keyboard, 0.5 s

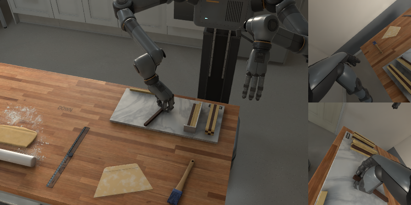R 25 1031 1054, -4 100 4, 79 6 -61, 19, tips 17 29 123, 25 64 124, 6 64 124, -13 40 66. L 336 808 931, 0 100 0, 27 0 96, 96, tips 17 13 122, 29 -106 123, 6 -107 125, -18 -107 121. Base. Camera 1979, -1 69 72, 100 2 0

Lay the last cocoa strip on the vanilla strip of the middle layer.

R> x9 thumb 0 4 0 index 0 -4 0 middle 0 -5 0
